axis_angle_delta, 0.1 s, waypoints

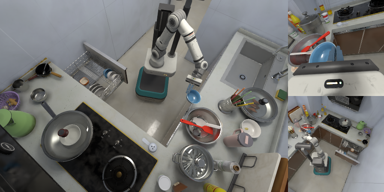R 496 268 969, 86 -28 -42, -37 -91 -16, 4. Base. Camera 979 -21 1857, -40 -4 -92, -17 98 3

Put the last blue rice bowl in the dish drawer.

position: 3.0 -9.0 -1.1; rotation: -0.91 0.31 0.27 7.1; gripper: 0.0
base: 0.1 0.0 0.0
